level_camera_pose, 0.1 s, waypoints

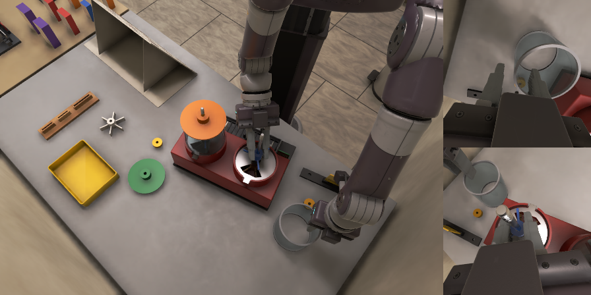R 90 674 309, 8 71 -70, -99 0 -11, 22. L 242 749 140, -1 100 -1, -93 -1 37, 40. Base. Camera 1667, 0 90 43, 100 0 0
R522668327508571430401500489022 L560687285499600499407499537040 B500500500

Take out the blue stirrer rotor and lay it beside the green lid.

R522662327508572431401500489013 L559683287500600500407500537034
